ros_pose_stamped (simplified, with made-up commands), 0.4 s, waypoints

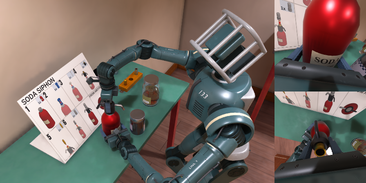R 525 -31 1048, 0 0 -100, -10 -100 0, 52. L 530 -41 880, 45 -88 -17, -89 -46 0, 93. Base. Camera 425 846 1914, -3 -75 -66, -100 4 0
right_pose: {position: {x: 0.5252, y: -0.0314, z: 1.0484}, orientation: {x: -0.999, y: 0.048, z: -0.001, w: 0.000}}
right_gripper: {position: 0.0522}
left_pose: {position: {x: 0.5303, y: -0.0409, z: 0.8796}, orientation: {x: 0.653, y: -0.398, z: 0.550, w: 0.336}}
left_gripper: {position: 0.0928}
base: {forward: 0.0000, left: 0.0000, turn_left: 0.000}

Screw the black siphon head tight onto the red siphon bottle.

right_pose: {position: {x: 0.5247, y: -0.0309, z: 1.0466}, orientation: {x: -0.885, y: 0.466, z: 0.000, w: 0.004}}
right_gripper: {position: 0.0400}
left_pose: {position: {x: 0.5306, y: -0.0412, z: 0.8793}, orientation: {x: 0.657, y: -0.393, z: 0.551, w: 0.332}}
left_gripper: {position: 0.0760}
base: {forward: -0.0006, left: -0.0001, turn_left: 0.000}
